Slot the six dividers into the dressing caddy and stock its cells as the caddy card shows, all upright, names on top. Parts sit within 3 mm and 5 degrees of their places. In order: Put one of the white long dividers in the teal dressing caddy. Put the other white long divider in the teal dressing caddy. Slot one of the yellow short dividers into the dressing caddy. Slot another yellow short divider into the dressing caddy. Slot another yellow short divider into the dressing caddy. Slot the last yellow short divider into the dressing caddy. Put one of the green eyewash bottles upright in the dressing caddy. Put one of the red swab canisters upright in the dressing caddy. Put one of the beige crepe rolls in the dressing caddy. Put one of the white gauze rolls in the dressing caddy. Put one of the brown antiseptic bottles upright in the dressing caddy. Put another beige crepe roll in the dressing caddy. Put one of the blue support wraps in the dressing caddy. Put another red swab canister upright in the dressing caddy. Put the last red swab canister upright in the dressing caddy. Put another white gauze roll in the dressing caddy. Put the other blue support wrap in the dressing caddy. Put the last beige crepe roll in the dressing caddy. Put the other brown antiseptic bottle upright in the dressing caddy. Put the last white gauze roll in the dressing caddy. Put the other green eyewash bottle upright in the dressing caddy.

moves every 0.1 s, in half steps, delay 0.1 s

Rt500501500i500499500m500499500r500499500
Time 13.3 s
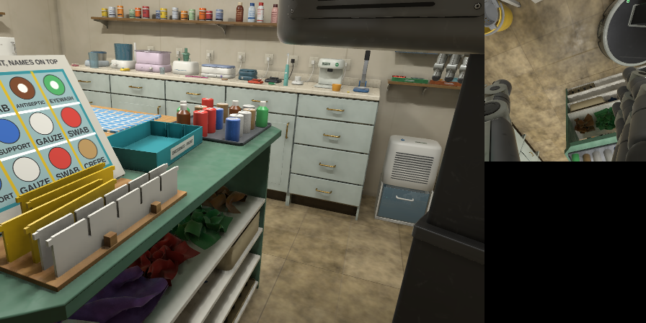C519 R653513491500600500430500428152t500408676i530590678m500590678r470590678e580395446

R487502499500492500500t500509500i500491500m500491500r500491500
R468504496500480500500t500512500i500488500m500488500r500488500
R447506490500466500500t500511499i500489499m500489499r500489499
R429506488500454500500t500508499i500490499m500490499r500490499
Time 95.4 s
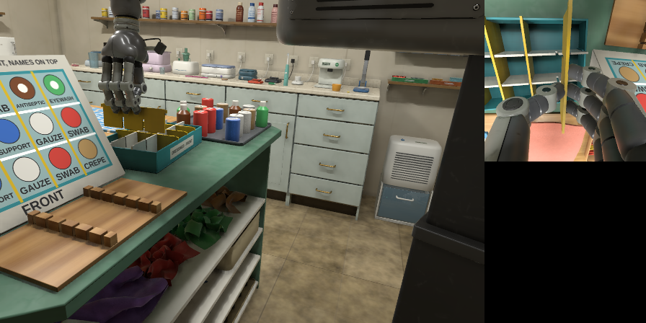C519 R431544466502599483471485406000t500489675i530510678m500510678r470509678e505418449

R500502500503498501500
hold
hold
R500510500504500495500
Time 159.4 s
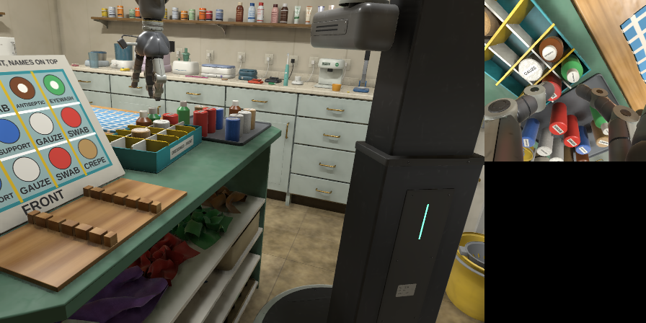C519 R437541519499600501449499586031t500472676i530620661m500526678r470621660e515411503

R551504591i500502498
R551506591r500502498
R552506593r500504496
R551504591
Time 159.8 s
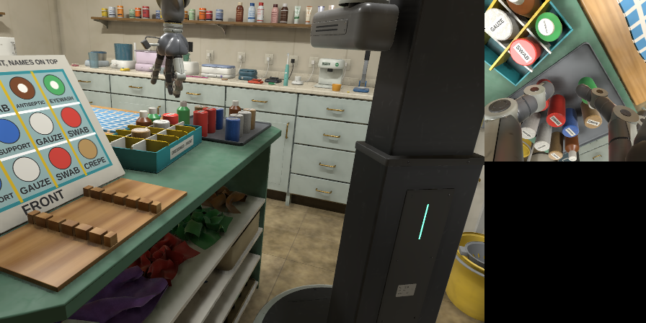C519 R448541540500600500450500586031t500471676i530624657m500526678r470621660e522411513

R550506590
R547508589
R543508580
R537510567500500500500
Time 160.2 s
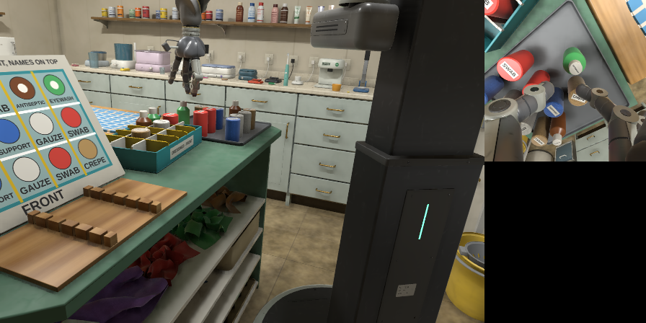C519 R459542560500600500450500587031t500471676i530624657m500526678r470622660e529413523

R526514548
R517516532
R510510518
R503502505
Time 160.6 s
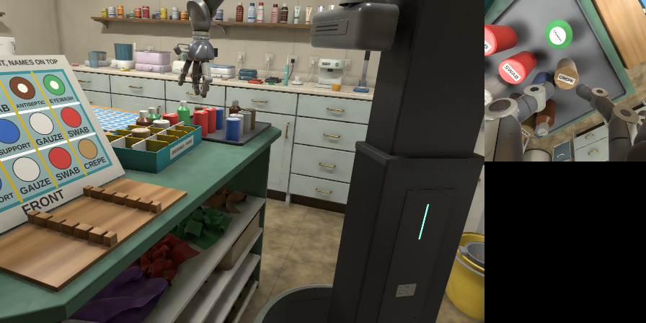C519 R466545572500600500450500586031t500471676i530624657m500526678r470622660e532417528

hold
hold
R500514500t500496500m500504500
R500530500t500488500m500512500
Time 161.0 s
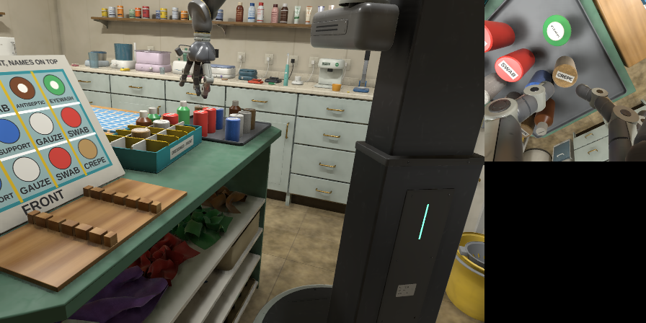C519 R466546573500600500450500586031t500471676i530624657m500526678r470622660e532417529

R499542498m500512500
R500546500
R500540500
R500530500
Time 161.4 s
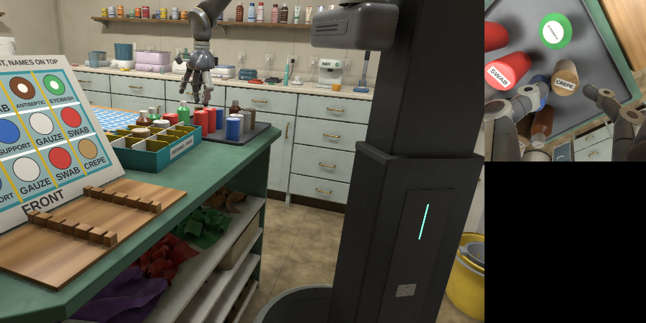C519 R466554573500600500450500586053t500461676i530624657m500537678r470622660e530423530

R500514500
R503504501
hold
hold
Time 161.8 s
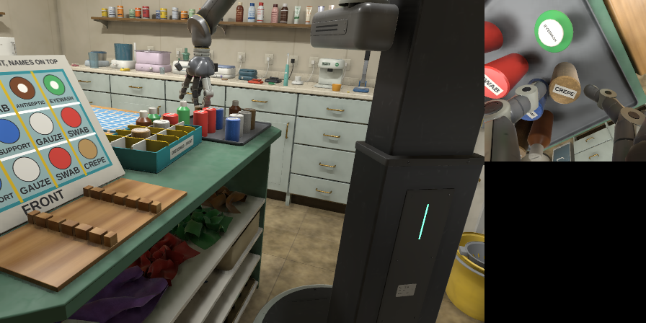C519 R466558573500600500450500586055t500460676i530624657m500538678r470622660e529426530

Rt500505500m500496500r500503497
Rt500506500m500495500
Rm500495500
Rt500506500m500495500
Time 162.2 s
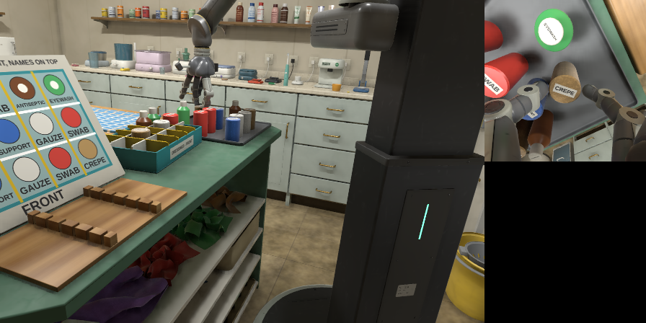C519 R466558573500600500450500587049t500463676i530624657m500535678r470621660e529426531

Rt500502500m500495500
Rt500511497i500498502m500484496r500502498
Rt500521493i500494505m500469489r500499501
Rt500527490i500493506m500462484r500495504
Rt500524492i500492506m500465487r500493506
